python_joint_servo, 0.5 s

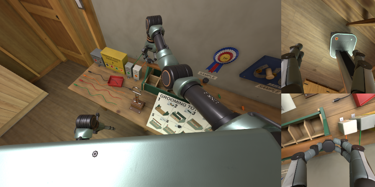R joints 64 -13 42 -6 -106 -36, 671 -106 259, 0 0 -100, 69 73 0, 26, tips 0 -22 145, 12 21 146, -12 22 146. L joints -31 6 128 5 -96 94, 251 255 29, 0 0 -100, 0 -100 0, 126, tips 0 75 145, 12 -74 147, -12 -74 147. Torso joints 837. Base. Camera 119 -4 742, 50 -3 -87, -6 -100 0
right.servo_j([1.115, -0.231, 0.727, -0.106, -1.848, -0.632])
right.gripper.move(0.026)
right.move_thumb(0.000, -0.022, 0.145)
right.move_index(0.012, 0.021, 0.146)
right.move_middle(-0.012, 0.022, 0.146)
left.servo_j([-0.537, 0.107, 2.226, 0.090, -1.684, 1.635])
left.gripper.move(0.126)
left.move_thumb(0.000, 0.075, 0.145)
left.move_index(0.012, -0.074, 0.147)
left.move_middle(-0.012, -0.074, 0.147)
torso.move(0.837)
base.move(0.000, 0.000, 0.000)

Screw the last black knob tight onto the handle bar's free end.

right.servo_j([1.131, -0.236, 0.687, -0.106, -1.829, 0.494])
right.gripper.move(0.011)
right.move_thumb(0.000, -0.006, 0.140)
right.move_index(0.012, 0.009, 0.143)
right.move_middle(-0.012, 0.009, 0.141)
left.servo_j([-0.535, 0.109, 2.224, 0.092, -1.685, 1.636])
